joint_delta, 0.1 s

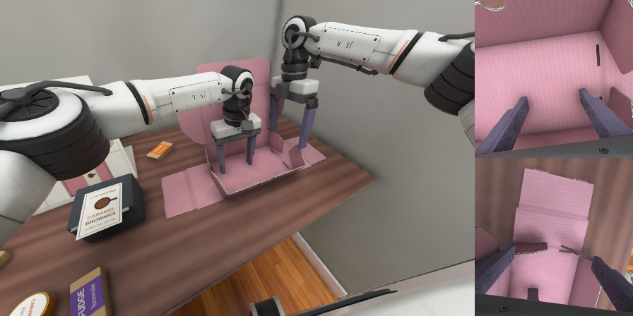R joints 109 35 -102 68 -72 103 -71, 527 -267 95, -14 -3 -99, -96 -23 15, 128. L joints 100 -13 -101 49 -75 87 -108, 508 -97 15, 1 0 -100, -21 98 0, 85. Torso joints 213. Base. Head -13 43. Camera 147 -18 388, 71 -16 -68, -22 -97 0

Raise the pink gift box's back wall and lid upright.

R510545483581501467530500 L480497488496493484505501 T498 B500500500
